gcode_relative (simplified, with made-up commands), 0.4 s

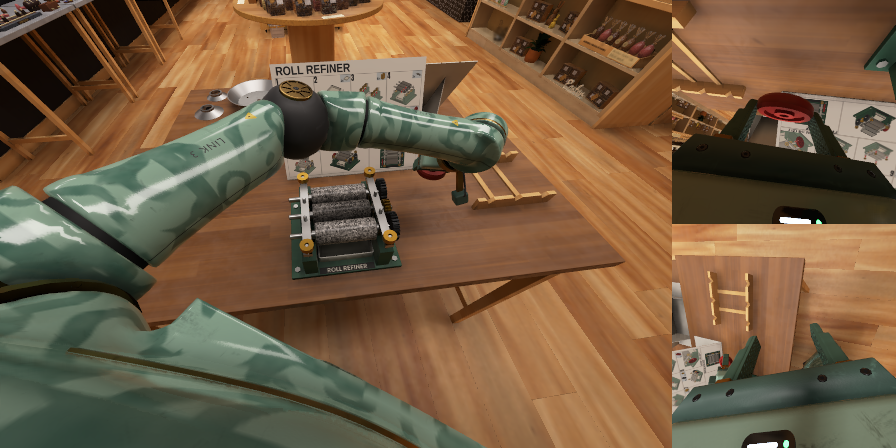R 524 -383 1147, 34 0 -94, -63 -75 -22, 71. L 658 -18 937, 61 17 -77, -29 96 -2, 71. Base. Camera 150 28 1320, 53 23 -82, 40 -92 0

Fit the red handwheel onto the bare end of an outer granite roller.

T2 G91 G1 X-58.5 Y50.2 Z48.2 A-19.4 B10.6 C27.7 S61.0
